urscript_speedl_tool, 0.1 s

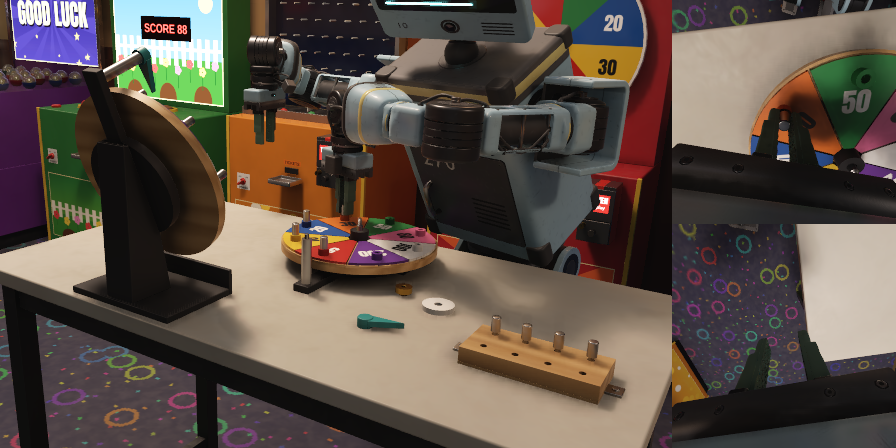R -165 299 1719, 0 100 0, -49 0 -87, 34. L 30 387 1418, -1 100 0, 63 1 -78, 13. Base. Camera 1304, 1 29 96, 100 -3 0

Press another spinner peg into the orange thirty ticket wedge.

speedl(in_tool([0.000, 0.000, 0.000, 0.00, 0.00, 0.00]), a=5) # right
rq_move(177) # right
speedl(in_tool([0.000, 0.000, 0.000, 0.00, 0.00, 0.00]), a=5) # left
rq_move(254) # left
set_base([0.000, 0.000, 0.00])
